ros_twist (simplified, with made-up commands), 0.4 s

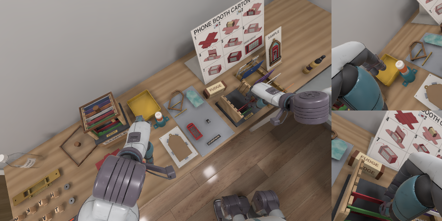R 613 9 101, 10 5 -99, 97 24 11, 0, tips 22 49 153, 25 67 155, 9 56 78. L 469 475 240, 0 0 -100, -100 0 0, 119, tips 21 14 152, 30 -130 154, 6 -130 154. Base. Camera 346 375 790, 39 4 -92, -13 -99 -10

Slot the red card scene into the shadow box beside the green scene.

right_twist: {linear: {x: 0.004, y: 0.003, z: 0.000}, angular: {x: 0.00, y: 0.00, z: 0.00}}
right_gripper: {position: 0.000}
right_thumb: {thumb_x: 0.000, thumb_y: -0.011, thumb_z: 0.002}
right_index: {index_x: -0.001, index_y: 0.010, index_z: 0.002}
right_middle: {middle_x: 0.000, middle_y: 0.000, middle_z: 0.000}
left_twist: {linear: {x: 0.000, y: 0.000, z: 0.000}, angular: {x: 0.00, y: 0.00, z: 0.00}}
left_gripper: {position: 0.119}
left_thumb: {thumb_x: 0.000, thumb_y: 0.000, thumb_z: 0.000}
left_index: {index_x: 0.000, index_y: 0.000, index_z: 0.000}
left_middle: {middle_x: 0.000, middle_y: 0.000, middle_z: 0.000}
cmd_vel: {linear: {x: 0.000, y: 0.000}, angular: {z: 0.000}}
